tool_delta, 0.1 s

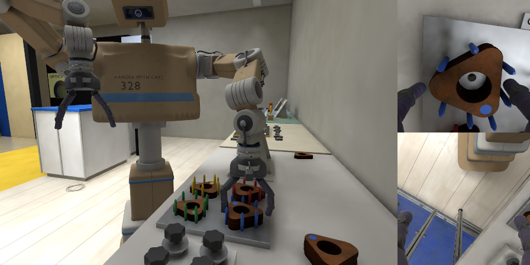R -332 85 659, 0 100 0, 97 0 24, 126, tips 0 -74 146, 0 74 147. L 126 304 559, -1 100 0, -99 -1 14, 100, tips 0 59 146, 0 -57 147. Base. Camera 352, 0 17 99, 100 0 0

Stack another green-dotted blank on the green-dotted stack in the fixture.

R500500500500500500500t500500500i500500500 L500501499500500500501t500499500i500499500
